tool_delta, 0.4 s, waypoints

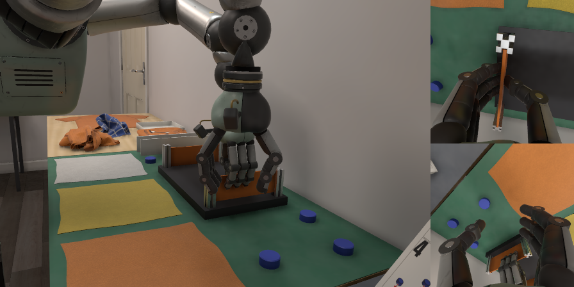R 44 185 518, 1 100 1, -99 1 16, 59, tips 0 -39 145, 23 38 147, 0 38 147, -23 38 147. L 54 253 718, 7 99 -12, -44 14 89, 0, tips 0 9 144, 23 -6 146, 0 -6 146, -23 -7 146. Base. Camera 330, 1 23 97, 100 -4 0

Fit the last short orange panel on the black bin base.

R500500500500500500501i500500500m500500501r500500500 L500501510500500500501t500474484i500518491m500518490r500519490 B500500500
